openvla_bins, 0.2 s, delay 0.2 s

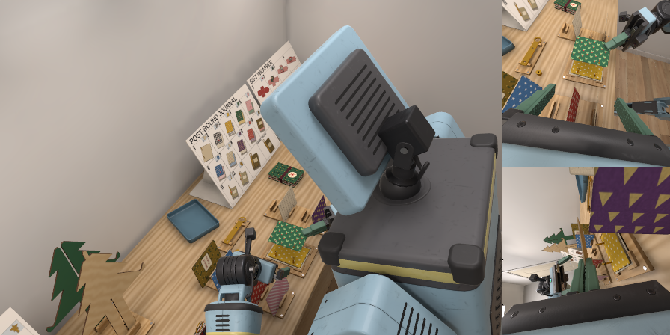R 169 200 1260, -93 38 -3, 24 65 72, 1. L 42 265 1131, 38 14 92, 89 24 -40, 110. Base. Camera 1056, -7 -77 -64

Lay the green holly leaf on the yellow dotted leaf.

128 129 129 127 128 128 0 128 128 128 128 128 128 255 128 128 128
